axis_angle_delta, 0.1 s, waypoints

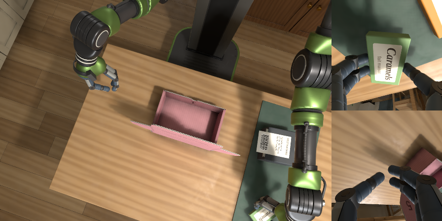R 530 -287 156, 15 36 -92, -62 76 20, 6, tips 0 -12 146, 12 11 146, -12 11 147. L 769 356 53, 18 -19 -96, 63 78 -4, 52, tips 0 34 145, 12 -36 146, -12 -35 147. Base. Camera 693 -31 933, -18 -6 -98, -31 95 0

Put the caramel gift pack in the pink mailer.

right position: -0.1 -0.1 0.0; rotation: 0.32 0.39 -0.86 0.5; gripper: 0.6; thumb: 0.0 0.0 0.0; index: 0.0 0.0 0.0; middle: 0.0 0.0 0.0
left position: -0.1 -0.1 3.9; rotation: -0.14 0.48 -0.87 0.1; gripper: 3.8; thumb: 0.0 -0.7 -0.2; index: 0.0 0.3 0.0; middle: 0.0 0.9 -0.1
base: -0.1 -0.1 0.0
